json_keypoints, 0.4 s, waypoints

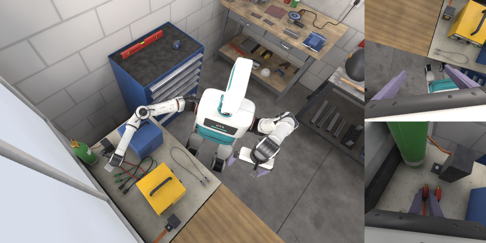R 537 -590 16, -8 -42 -90, -98 18 0, 20. L 413 154 419, 0 0 -100, 0 -100 0, 128. Base. Camera 765 -64 1314, -47 -14 -87, -35 94 4
{"right": {"points": [546.5, -539.4, 124.6, 556.6, -593.5, 16.1, 517.7, -586.5, 16.2]}, "left": {"points": [412.4, 154.4, 539.4, 412.8, 80.1, 419.6, 412.5, 228.1, 419.3]}, "base": [0.0, 0.0, 0.000]}

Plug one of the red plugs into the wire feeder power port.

{"right": {"points": [547.1, -534.3, 153.9, 549.4, -587.9, 46.1, 529.6, -585.1, 46.1]}}
